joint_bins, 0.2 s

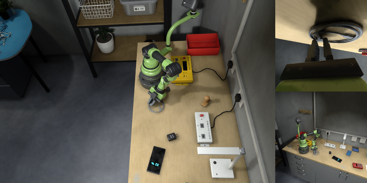R joints 14 67 144 -143 57 -168, 145 -144 27, -8 -59 -80, 98 7 -16, 14. Camera 731 -630 1265, -47 32 -82, 67 74 -10

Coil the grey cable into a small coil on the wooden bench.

128 128 128 128 128 128 0
